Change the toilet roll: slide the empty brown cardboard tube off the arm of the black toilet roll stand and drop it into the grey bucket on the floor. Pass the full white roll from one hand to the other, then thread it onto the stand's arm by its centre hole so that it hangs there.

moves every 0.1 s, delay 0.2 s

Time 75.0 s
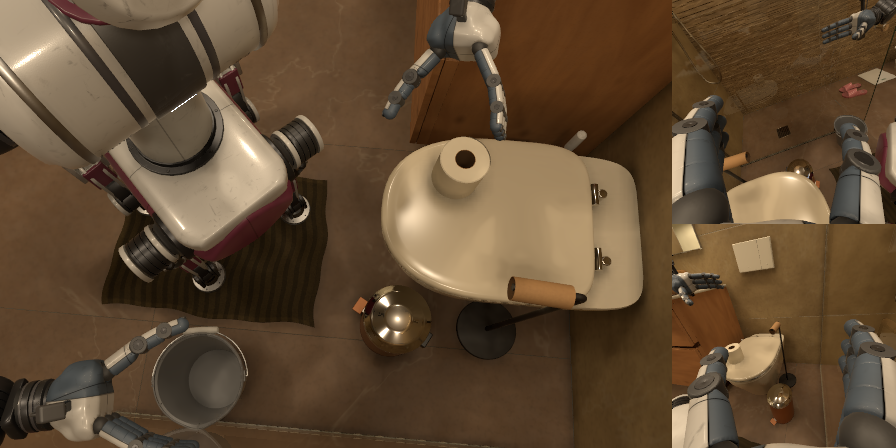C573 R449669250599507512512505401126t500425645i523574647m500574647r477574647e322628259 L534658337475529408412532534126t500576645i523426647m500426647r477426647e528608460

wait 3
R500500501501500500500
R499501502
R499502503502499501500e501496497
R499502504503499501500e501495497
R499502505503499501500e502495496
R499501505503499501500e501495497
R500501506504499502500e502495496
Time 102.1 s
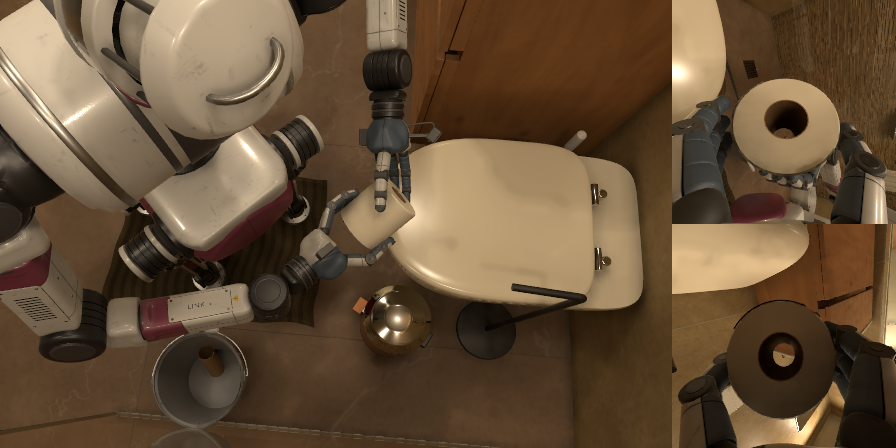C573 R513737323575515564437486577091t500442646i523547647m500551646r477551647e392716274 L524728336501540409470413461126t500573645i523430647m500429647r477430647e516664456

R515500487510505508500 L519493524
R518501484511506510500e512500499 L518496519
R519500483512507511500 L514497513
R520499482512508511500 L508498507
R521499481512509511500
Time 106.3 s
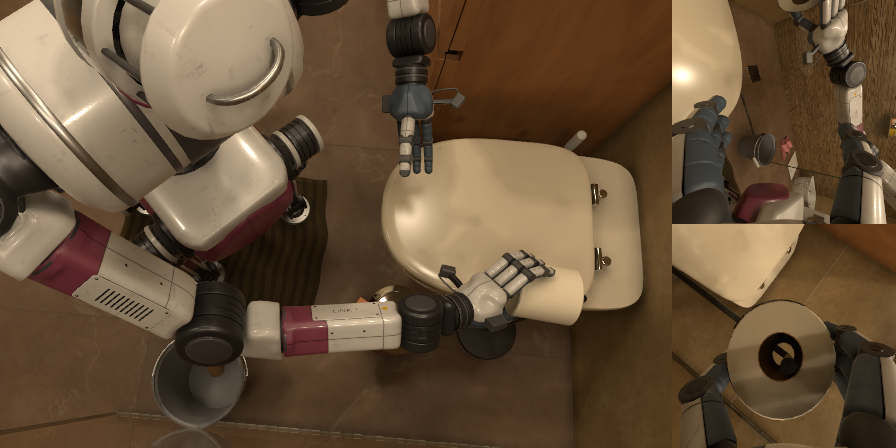C573 R582729290589536529510424564090t500442646i523547647m500550647r477550647e452696272 L533725346501540408471413461126t500573645i523429647m500429647r477429647e517651459

Rt500498500i500503500m500503500r500503500
Rt500497500i500505500m500504500r500504500
Rt500493500i500512500m500508500r500508500
Rt500485499i500518500m500516500r500516500
R498499500t500486499i500521499m500515500r500515500
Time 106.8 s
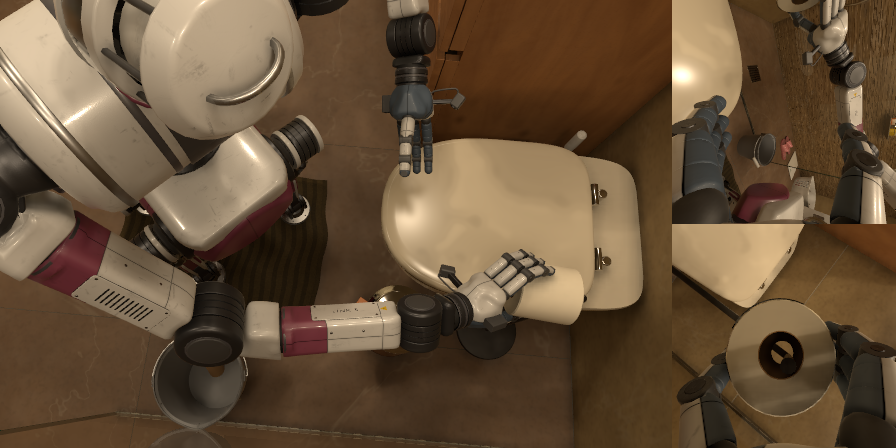C573 R582729290589536529510424564098t500438645i523551647m500554647r477554647e451696272 L533725346501540408470413461126t500573645i523429647m500429647r477429647e517651459

R494498498i500514499m500510500
R488496496t500496500m500507500r500507500
R479492493t500499500i500502500
R472488491
R466487489
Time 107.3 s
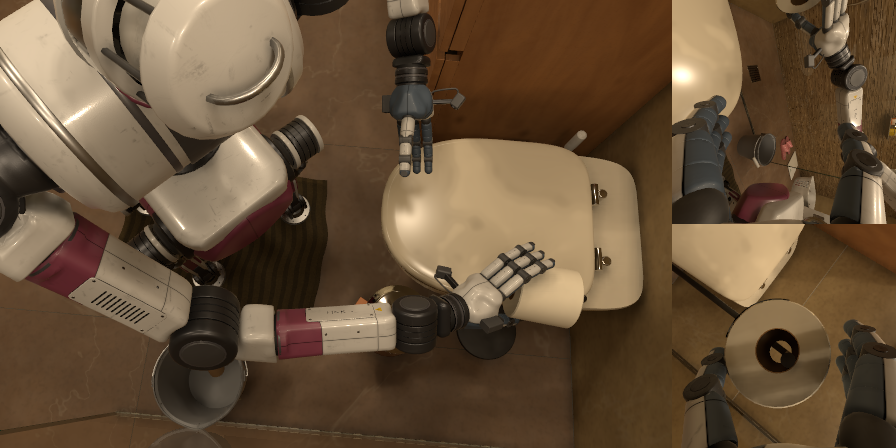C573 R578727289589536529510424564126t500424645i523574646m500573647r477573647e445699269 L533725346501540408471413461126t500573645i523429647m500429647r477429647e517651459

R463488490
R463489492
R466491494r500500499
R473494497
R481496498
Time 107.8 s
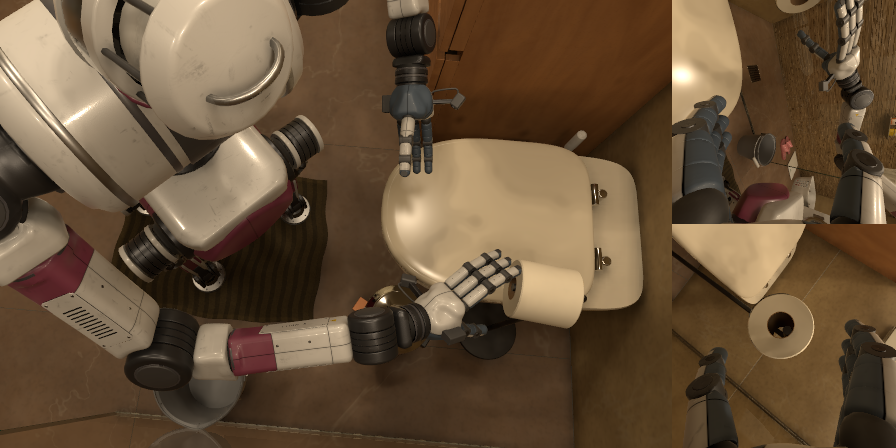C573 R559721284589536528510424564126t500424645i523574646m500574647r477574647e427706262 L533725347501540408470413461126t500573645i523429647m500429647r477429647e517651459

R490498499
hold
hold
hold
hold
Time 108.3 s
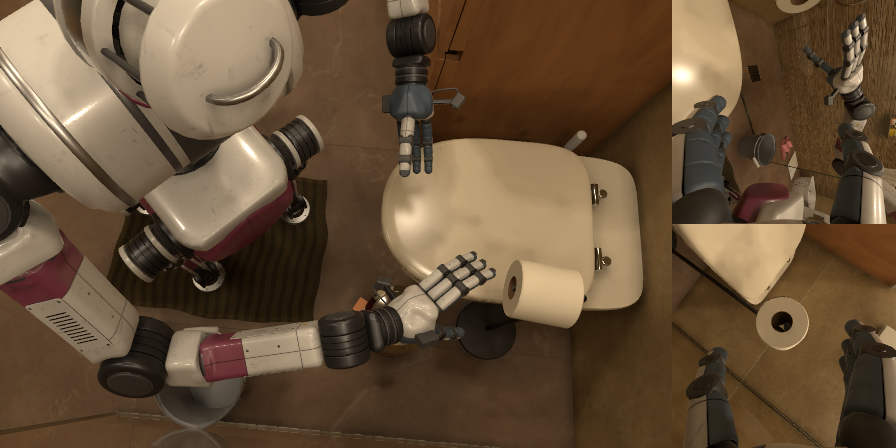C573 R552719283589536529510424564126t500424645i523574646m500574647r477574646e422707261 L533725346501540408470413461126t500573645i523429647m500429647r477429647e517651459

hold
hold
hold
hold
hold
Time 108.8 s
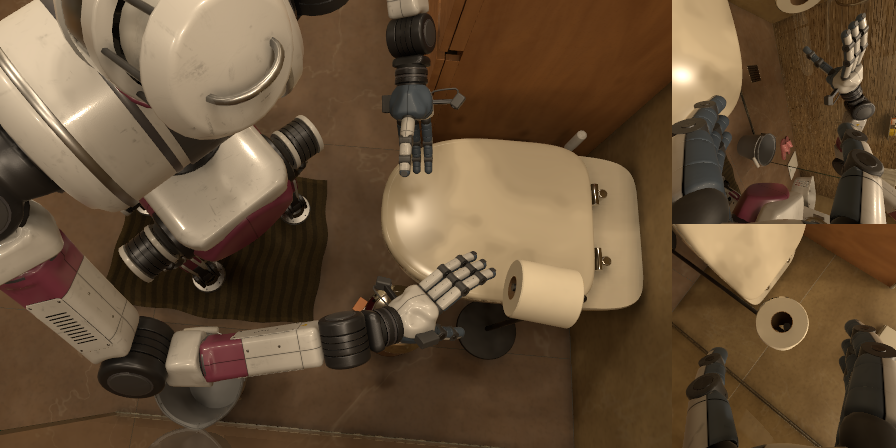C573 R552719283589536529510424564126t500424645i523574646m500574647r477574646e422707261 L533725346501540408470413461126t500573645i523429647m500429647r477429647e517651459

hold
hold
hold
hold
hold
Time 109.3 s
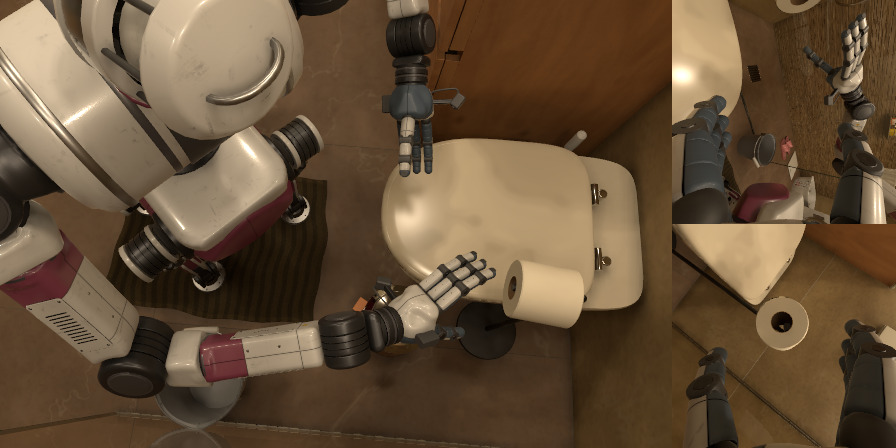C573 R552719283589536529510424564126t500424645i523574646m500574647r477574646e422707261 L533725346501540408470413461126t500573645i523429647m500429647r477429647e517651459

done
